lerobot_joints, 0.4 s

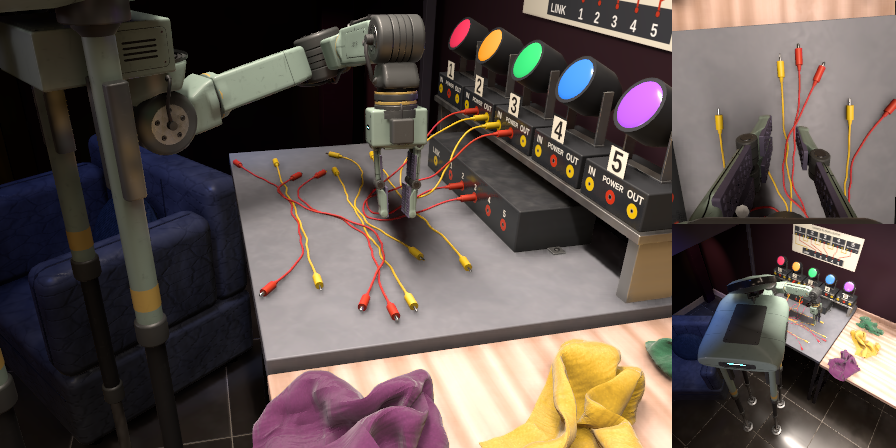R joints -1 99 72 116 -107 -92 5, 421 -391 126, -10 -15 -98, -83 55 0, 26. Torso joints 619. Base. Camera -224 -979 516, 60 67 -44, 75 -66 0
{"j1.pos": -0.5, "j2.pos": 98.6, "j3.pos": 71.9, "j4.pos": 115.7, "j5.pos": -106.9, "j6.pos": -92.0, "j7.pos": 5.1, "grip.pos": 22, "t1.pos": 619.0, "forward.pos": 0.0, "left.pos": 0.0, "turn_left.pos": 0.0}

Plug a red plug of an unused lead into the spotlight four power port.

{"j1.pos": 9.8, "j2.pos": 94.0, "j3.pos": 77.2, "j4.pos": 118.2, "j5.pos": -102.6, "j6.pos": -89.4, "j7.pos": 15.9, "grip.pos": 22, "t1.pos": 618.4, "forward.pos": 0.0, "left.pos": -0.1, "turn_left.pos": 0.0}
